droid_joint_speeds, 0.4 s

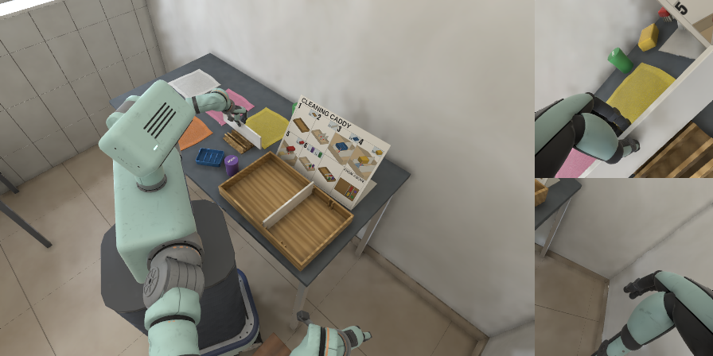R joints -41 94 33 126 81 -53 53, 365 -425 1003, 0 0 -100, 100 0 0, 81, tips 13 -10 103, 18 89 104, 3 90 105. L joints -16 60 18 109 66 -74 52, 368 542 904, 0 0 -100, -91 -41 0, 2, tips 13 -30 104, 19 -44 105, 3 -45 105. Torso joints 288. Base. Camera 133 -517 1858, 20 59 -78, 95 -32 0

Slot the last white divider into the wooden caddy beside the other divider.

[0.00, -0.01, 0.02, 0.00, 0.01, -0.01, -0.01, 0.00, 0.000, 0.000, 0.000, 0.000, 0.000, 0.000, 0.000, 0.000, 0.000, -0.07, 0.24, 0.26, 0.15, 0.36, -0.26, 0.16, 1.00, 0.000, 0.000, 0.000, 0.000, 0.000, 0.000, 0.000, 0.000, 0.000, -0.003, 0.000, 0.000, 0.000]
